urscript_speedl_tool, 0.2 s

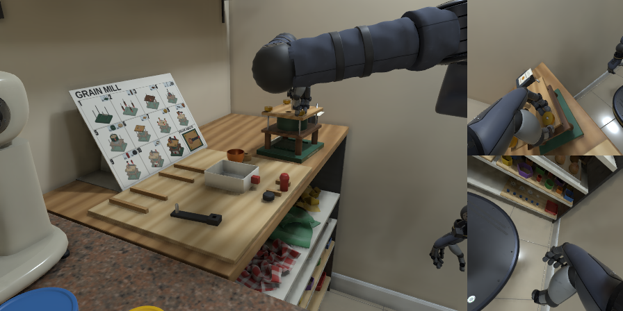R 780 820 1003, 24 93 -28, -60 37 70, 60, tips 15 9 125, 21 84 126, 4 85 125, -12 85 122, -28 87 109. L 207 240 1041, -1 100 -1, -54 -1 -84, 26, tips 14 -26 124, 24 -67 125, 6 -67 124, -10 -42 60, -22 -40 54. Camera 1308, 0 35 94, 100 1 0

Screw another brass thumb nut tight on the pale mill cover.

speedl(in_tool([0.000, 0.000, 0.000, 0.00, 0.00, 0.00]), a=5) # right
rq_move(95) # right
set_thumb([0.000, 0.000, 0.000]) # right
set_index([0.000, 0.000, 0.000]) # right
set_middle([0.000, 0.000, 0.000]) # right
set_ring([0.000, 0.000, 0.000]) # right
set_little([0.000, 0.000, 0.000]) # right
speedl(in_tool([0.003, -0.001, 0.003, 0.00, 0.00, -1.65]), a=5) # left
rq_move(190) # left
set_thumb([0.007, -0.003, 0.001]) # left
set_index([0.001, 0.009, 0.000]) # left
set_middle([0.000, 0.005, 0.005]) # left
set_ring([0.000, 0.002, 0.022]) # left
set_little([0.005, 0.006, 0.024]) # left
